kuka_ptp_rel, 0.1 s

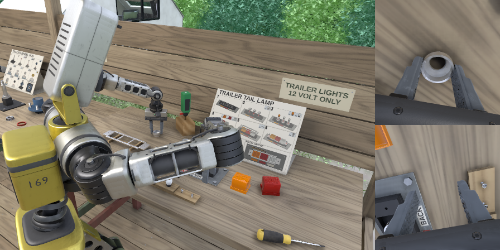R joints 106 28 -115 92 -76 72 -56, 473 -117 894, 0 0 -100, -91 -42 -1, 54. L joints 101 51 -122 72 -76 70 -108, 516 382 846, 0 1 -100, -82 58 0, 40. Torso joints 367. Base. Camera -74 -746 1514, 51 73 -44, 83 -56 3

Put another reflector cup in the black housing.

L: PTP_REL {A1 0.69, A2 0.16, A3 0.09, A4 0.41, A5 0.01, A6 0.65, A7 0.71}
L: GRIP(30.5)
